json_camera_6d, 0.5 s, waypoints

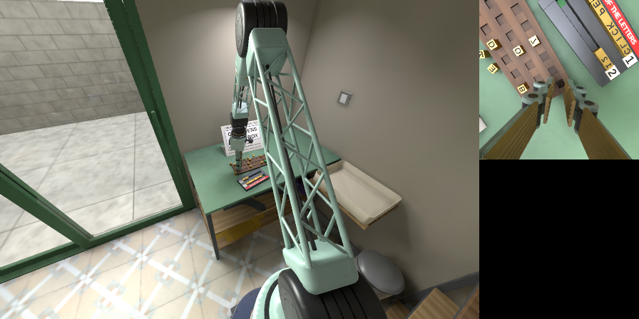R -3 39 1100, 1 78 63, -20 62 -76, 19. Base. Camera 804, 0 -77 -64
{"arm": {"position": [-0.003, 0.039, 1.100], "rotation": [0.979, 0.122, -0.162, -0.203, 0.620, -0.758], "gripper": 0.019}, "base": [0.000, 0.000, 0.000]}

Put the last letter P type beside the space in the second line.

{"arm": {"position": [-0.056, 0.004, 1.150], "rotation": [0.630, 0.500, -0.594, -0.776, 0.403, -0.484], "gripper": 0.019}, "base": [0.000, 0.000, 0.000]}
